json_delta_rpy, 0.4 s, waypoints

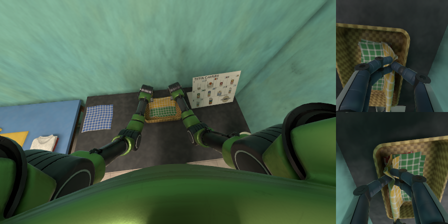R 634 -104 117, 0 0 -100, -100 1 0, 0, tips 0 -8 143, 12 4 145, -12 4 145. L 636 86 116, 0 0 -100, 100 -1 0, 0, tips 0 7 142, 12 -7 144, -12 -5 144. Base. Camera 96 -7 962, 43 -5 -90, -11 -99 0

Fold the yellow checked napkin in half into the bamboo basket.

{"right": {"position": {"x": 16.5, "y": -0.1, "z": 32.9}, "rotation": {"roll": -0.1, "pitch": 0.1, "yaw": 0.0}, "thumb": {"thumb_x": 0.0, "thumb_y": 6.1, "thumb_z": -2.4}, "index": {"index_x": 0.0, "index_y": -6.8, "index_z": -3.0}, "middle": {"middle_x": 0.0, "middle_y": -6.8, "middle_z": -3.0}}, "left": {"position": {"x": 17.6, "y": -0.4, "z": 32.8}, "rotation": {"roll": 0.0, "pitch": 0.1, "yaw": 0.0}, "thumb": {"thumb_x": 0.0, "thumb_y": -4.5, "thumb_z": -2.0}, "index": {"index_x": 0.0, "index_y": 4.3, "index_z": -1.7}, "middle": {"middle_x": 0.0, "middle_y": 3.2, "middle_z": -1.8}}, "base": {"forward": -0.1, "left": 0.2, "turn_left": 0.0}}
